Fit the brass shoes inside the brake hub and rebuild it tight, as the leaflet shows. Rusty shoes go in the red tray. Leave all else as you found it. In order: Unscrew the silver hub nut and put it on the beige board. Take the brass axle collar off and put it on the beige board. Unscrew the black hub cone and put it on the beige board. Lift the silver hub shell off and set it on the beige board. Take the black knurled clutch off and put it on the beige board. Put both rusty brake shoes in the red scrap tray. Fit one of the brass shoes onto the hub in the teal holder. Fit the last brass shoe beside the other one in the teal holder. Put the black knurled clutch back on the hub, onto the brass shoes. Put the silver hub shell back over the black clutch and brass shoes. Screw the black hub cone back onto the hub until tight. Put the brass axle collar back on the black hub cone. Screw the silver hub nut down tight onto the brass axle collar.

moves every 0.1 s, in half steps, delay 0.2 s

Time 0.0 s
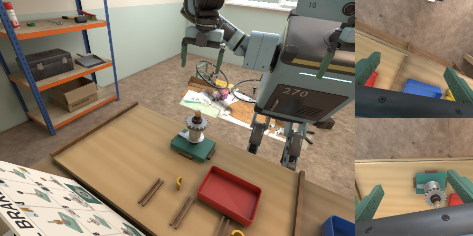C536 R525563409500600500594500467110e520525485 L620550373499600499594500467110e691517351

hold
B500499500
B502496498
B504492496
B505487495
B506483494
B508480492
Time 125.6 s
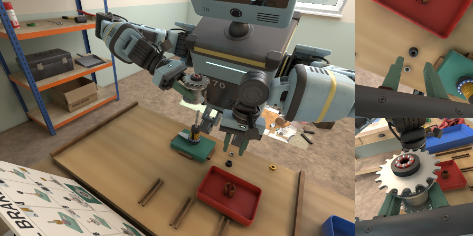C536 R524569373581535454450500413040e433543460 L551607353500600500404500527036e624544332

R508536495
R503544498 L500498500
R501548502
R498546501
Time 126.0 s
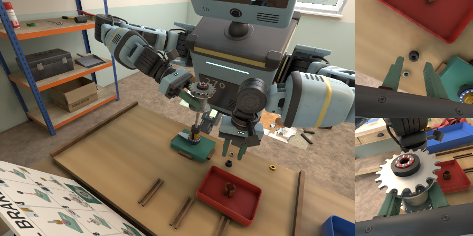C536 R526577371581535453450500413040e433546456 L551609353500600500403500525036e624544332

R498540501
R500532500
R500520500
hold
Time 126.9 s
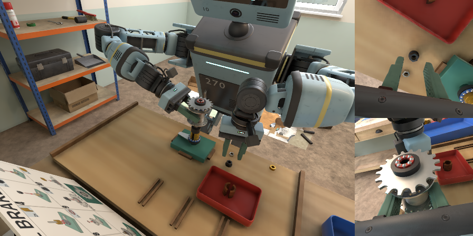C536 R526587371581535453450500413040e432553455 L550610353500600500403500525036e624545332

L501528502
L501524502
L500518500
L500510500
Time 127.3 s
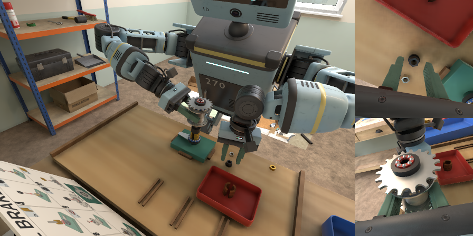C536 R526587371581535453450500413040e432553455 L551616353500600500403500525036e624548331

L500504500
hold
hold
R499504503499500498500
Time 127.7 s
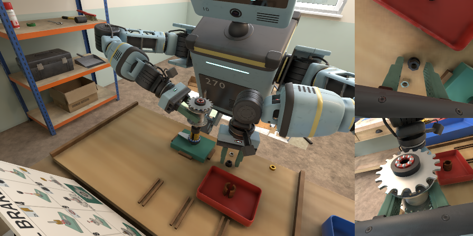C536 R526587371581535453450500413040e432553455 L551618353500600500403500525036e623549331

R500510504
R499514503
R500512500
R500508500
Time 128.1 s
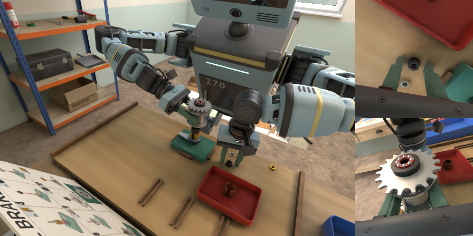C536 R526589372582534453450500413040e432555455 L551618353500600500403500525036e623549331

hold
hold
hold
R500514500
R500532500
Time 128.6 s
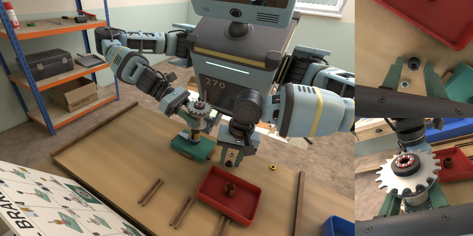C536 R526590372582534453450500413040e432556455 L551618353500600500403500525036e623549331

R500542500
R500542500
R500536500e501520497
R500528500
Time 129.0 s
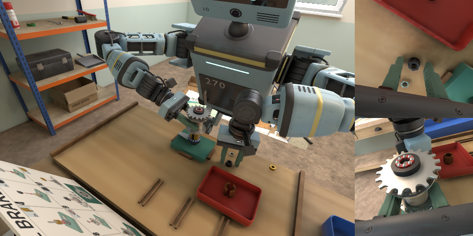C536 R526597371582534453450500413040e432562454 L551618353500600500403500525036e623549331

R500522500
R499518503
hold
hold
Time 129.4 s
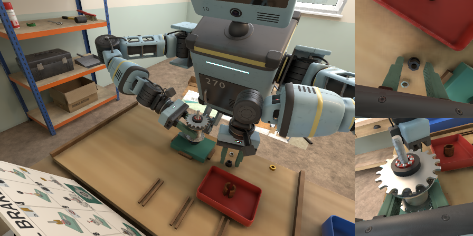C536 R527604371582534453450500413040e433565453 L551618353500600500403500525036e623549331

hold
R500502500500500500534 L500500500500500500464
hold
R500502500
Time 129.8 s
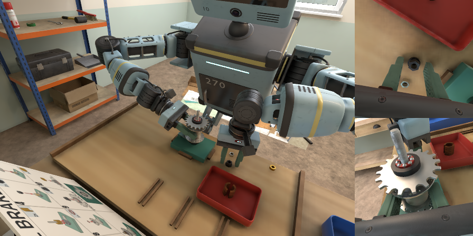C536 R526604372582534453450500413046e432565453 L551618353500600500403500525036e623548331

hold
hold
hold
R492496505 L500488500
R475490516 L498468501500498500500
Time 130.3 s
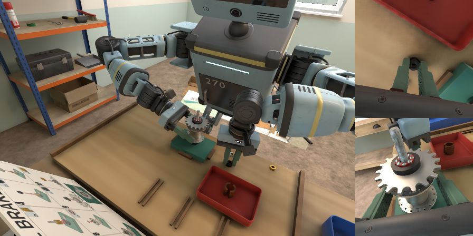C536 R526604372582534453450500413074e432566453 L551618353500600500403500525016e623549331

R458482524 L493444504500490500500
R451480528 L486426511499480498500
R447474533 L474412519501476497500e474446511
R442466536 L464410522502474499500e463442516
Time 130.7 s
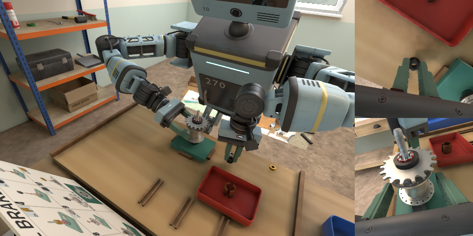C536 R520602375582534453450500413074e430566463 L550609354499600500402500520016e623543332

R439450535 L458412526500472500500
R441430534 L455414530500472500500
R446414531500500500500 L451418535500472500500
R454410528e503464550 L448422537500472500500
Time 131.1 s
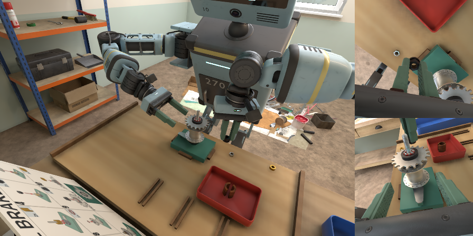C536 R508593382582534453450500413074e428562478 L542590359500600500400500500016e614531336

R461420524 L443430538499474498500
R467438518 L442444539500476500500
R479462511 L448468534500478500500
R492482505 L462490526500484500500
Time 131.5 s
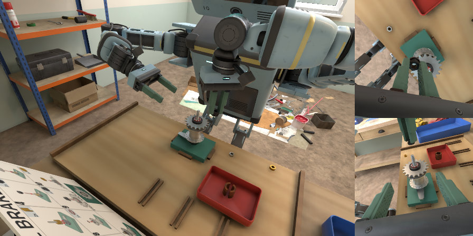C536 R498575388581534453450500413074e429557488 L530574367501600500402501480016e601521342

L476514515500488500500
L488530507501492502500
L495530503500494500500
hold
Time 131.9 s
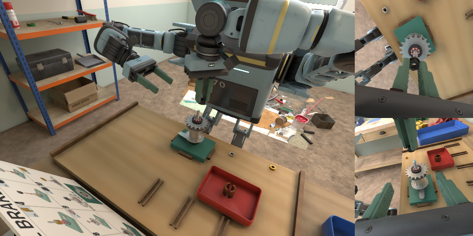C536 R496571389582534453450500413074e429556489 L523573372501600500405501468016e595521345

L500504500
hold
hold
hold
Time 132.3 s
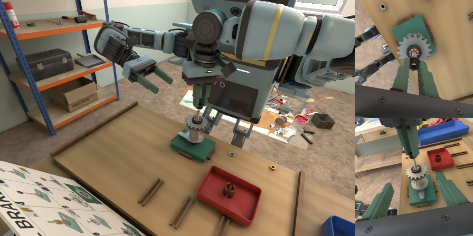C536 R496571389582534453450500413074e429556489 L523576372501600500406501467016e594521344

L500504500501500502500
L501510502
L501512502
L500512500
L500512500
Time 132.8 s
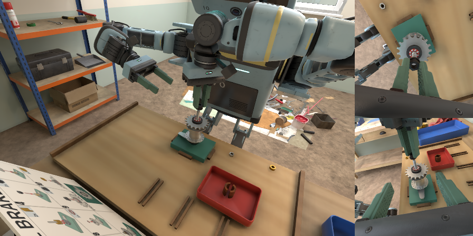C536 R496571389582534453450500413074e429556489 L523577372500600501406500467016e594522344

L500512500
hold
hold
hold
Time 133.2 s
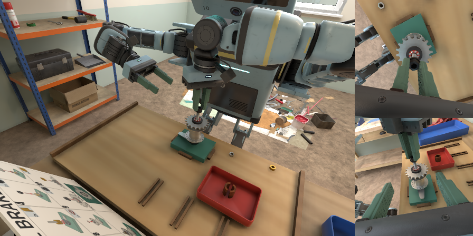C536 R496571389582534453450500413074e429556489 L523580372500600500406500467016e594523343

L500514500
L500526500
L500528500
L500522500500506500500
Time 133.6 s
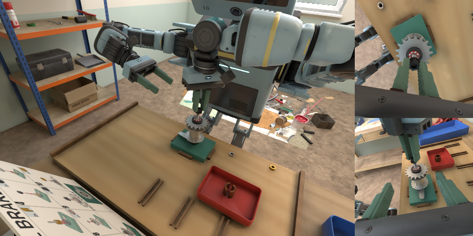C536 R496571389582534453450500413074e429556489 L523582372500600500406500467016e594524343

L500512500498542501500
L500504500499582503500
L501502502501600502500e499524491
L501502502500604500500
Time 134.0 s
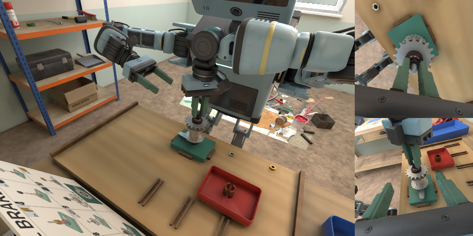C536 R496571389582534453450500413074e429556489 L522585372499600500401499487016e593528341

L501502502500604500500
L501502502501604502500
L501502502503606501500e497522492
L501502502502606499500
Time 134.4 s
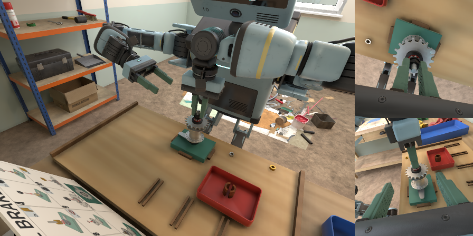C536 R496571389582534453450500413074e429557489 L522585372500600500419500559016e593533340

L501502502501604502500
L501502502501604502500
L501502502500606500500
L501502502502606499500e495520496
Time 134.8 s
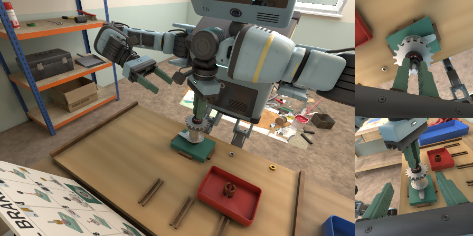C536 R496571389582534453450500413074e429557489 L522585372499600500484500599016e592538338

Re498494501 L501502502503604501500
L501504502501604502500
L501504502500606500500
L501504502502606499500
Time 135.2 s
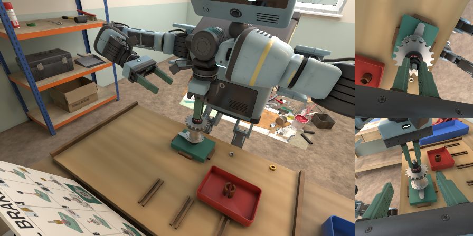C536 R496571389581534453450500413074e429556489 L522586372499600500557501582016e591542337

L501504502502604499500
L501504502501604502500e494516499
L501504502501604502500e502504499
L501504502502604499500e503492501
